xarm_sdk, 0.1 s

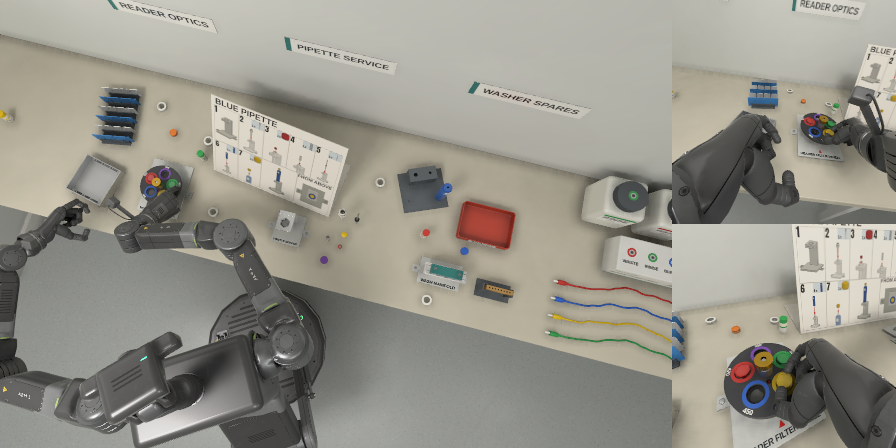R 592 72 48, 55 15 -82, 29 -96 1, 11, tips 17 28 107, 18 64 108, 6 45 63, -10 43 56, -22 42 51. L 542 264 142, -13 -66 -74, -98 18 0, 28, tips 16 -17 106, 16 -77 108, 6 -44 74, -10 -40 66, -21 -40 59. Base. Camera 100 -350 1357, 17 -6 -98, -31 -95 0
right.set_servo_cartesian([592.4, 71.8, 47.9, 179.0, -34.6, 17.2])
right.set_gripper_position(96)
right.move_thumb(17.4, 28.4, 106.9)
right.move_index(17.8, 63.7, 108.2)
right.move_middle(6.3, 44.6, 63.0)
right.move_ring(-10.2, 42.8, 55.6)
right.move_little(-22.0, 42.1, 50.7)
left.set_servo_cartesian([542.1, 263.9, 141.6, 179.7, -42.2, -100.3])
left.set_gripper_position(250)
left.move_thumb(15.7, -17.2, 106.5)
left.move_index(16.4, -77.2, 107.6)
left.move_middle(6.2, -43.6, 74.1)
left.move_ring(-10.0, -40.5, 66.3)
left.move_little(-21.2, -39.5, 59.5)
base.move(0.0, 0.0, 0.0)

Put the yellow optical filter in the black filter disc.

right.set_servo_cartesian([592.2, 72.0, 47.5, 179.0, -34.6, 15.7])
right.set_gripper_position(105)
right.move_thumb(17.4, 27.4, 106.9)
right.move_index(18.2, 64.8, 108.2)
right.move_middle(6.3, 44.7, 63.0)
right.move_ring(-10.5, 42.2, 56.1)
right.move_little(-21.6, 42.1, 50.7)
left.set_servo_cartesian([542.2, 264.0, 141.3, 179.7, -42.1, -100.3])
left.set_gripper_position(251)
left.move_thumb(15.6, -17.0, 106.4)
left.move_index(16.5, -76.6, 107.6)
left.move_middle(6.2, -43.6, 74.2)
left.move_ring(-10.0, -40.5, 66.4)
left.move_little(-20.9, -39.5, 59.6)
